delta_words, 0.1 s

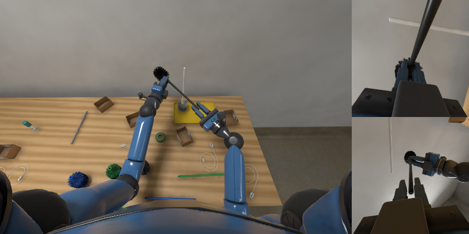R 97 519 423, -62 -3 79, -76 27 -59, 20. L -56 512 600, 33 -1 95, -2 100 2, 15. Base. Head 0 55. Camera 1641, 0 82 57, 100 0 0

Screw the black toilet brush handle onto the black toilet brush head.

R up 1 near 1 tipaway 17 cw 1 tipright 23 L right 0 close 14 B500500500 E499500
